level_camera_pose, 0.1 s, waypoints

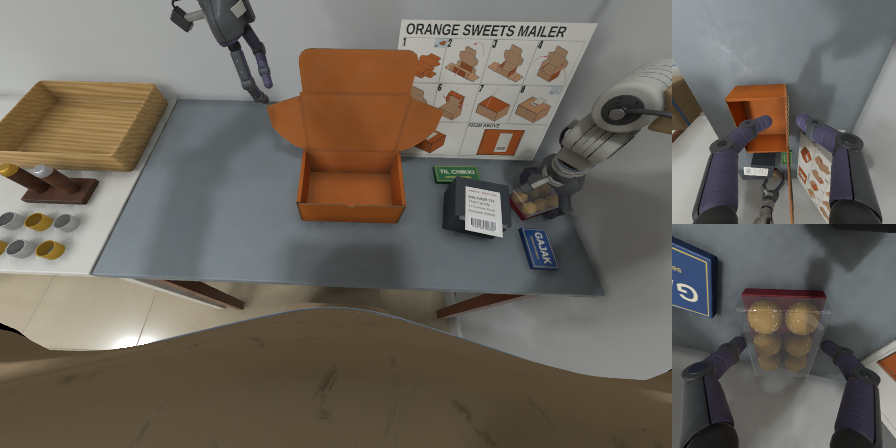R 504 512 331, 32 94 11, -31 -1 95, 88, tips 0 -53 146, 0 52 147. L -135 293 434, 21 98 -1, 3 0 100, 27, tips 0 22 146, 0 -22 147. Base. Head 3 63. Camera 1338, 0 89 45, 100 0 0
R626628333532594511469499595088t500500500i500500500 L466573358521598499503500600027t500500500i500500500 B500500500 E500500

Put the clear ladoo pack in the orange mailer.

R626628333532594511469500595088t500501500
